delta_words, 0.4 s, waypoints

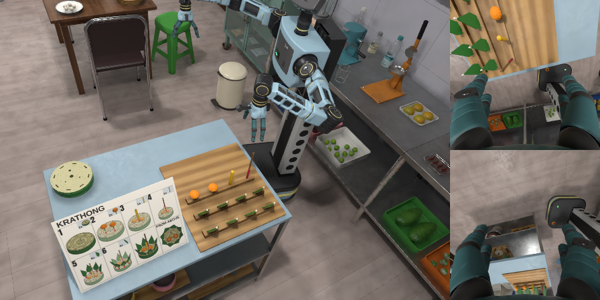R -110 1011 1715, 5 98 -19, 97 0 23, 112, tips 19 -66 131, 19 66 131, -19 66 131, -19 -66 131. L 225 974 988, 0 100 0, -22 0 98, 112, tips 19 66 131, 19 -66 131, -19 -66 131, -19 66 131. Base. Camera 2076, 8 75 66, 99 -11 0

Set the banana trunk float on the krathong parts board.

R right 0t500500500i500500500m500500500r500500500 L right 0 tipaway 0 B559401539
